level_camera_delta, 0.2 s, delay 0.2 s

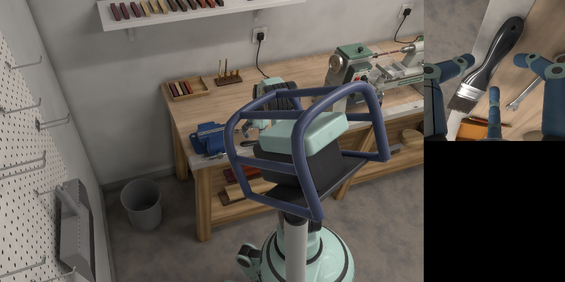R 215 1081 1063, 0 100 0, -24 0 97, 60, tips 0 -39 146, 33 19 146, -33 19 146. Camera 1935, 1 72 69, 100 -1 0

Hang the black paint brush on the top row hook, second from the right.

R500511500500500500499t500500500i500500500m500500499
